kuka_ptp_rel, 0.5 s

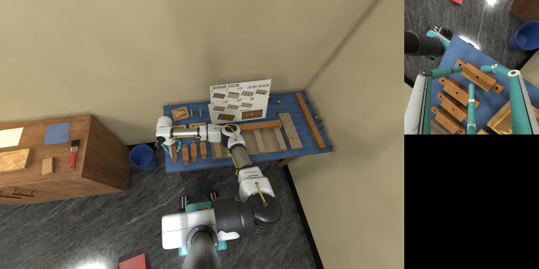R joints 67 4 -92 84 81 -86 79, 452 134 39, -24 0 -97, 97 2 -24, 53, tips 0 -33 199, 28 16 200, -28 16 199. Torso joints 453. Base. Camera 42 -11 1156, 43 -6 -90, -13 -99 0

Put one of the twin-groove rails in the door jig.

PTP_REL {A1 -1.15, A2 -0.19, A3 -0.63, A4 -0.72, A5 -1.02, A6 0.90, A7 -0.32}
GRIP(52.8)
